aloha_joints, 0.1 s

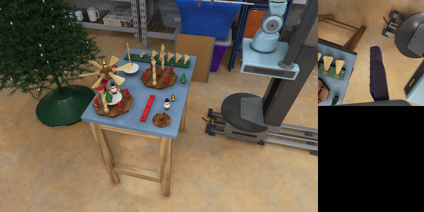R joints 1 4 -1 123 -34 52 -124, 439 -62 1054, 16 -26 -95, -85 -52 0, 72. Torso joints 488. Base. Camera 358 1424 1580, 20 -68 -71, -96 -27 -2
[0.016, 0.069, -0.021, 2.146, -0.602, 0.913, -2.161, 1.00, 0.488, 0.000, 0.000, 0.000]

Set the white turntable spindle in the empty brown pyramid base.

[0.016, 0.069, -0.021, 2.146, -0.602, 0.913, -2.161, 1.00, 0.488, 0.000, 0.000, 0.000]
